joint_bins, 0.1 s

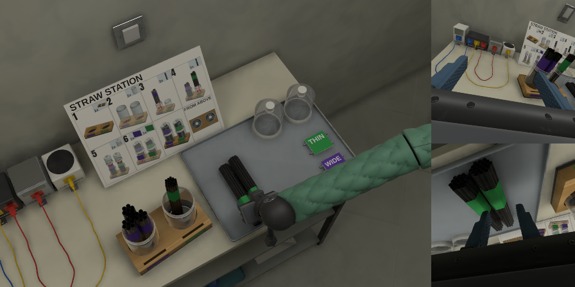R joints 120 38 -126 120 -114 61 -80, 764 -138 75, 54 -3 -84, 17 98 8, 42. L joints 36 97 -36 139 10 -34 -88, 656 419 245, 97 -19 -12, -18 -98 8, 110. Torso joints 464. Base. Camera 379 234 1407, 39 -27 -88, -59 -81 -2

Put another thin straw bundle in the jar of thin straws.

126 129 130 129 125 132 125 97 128 128 128 128 127 128 128 255 129 128 128 128
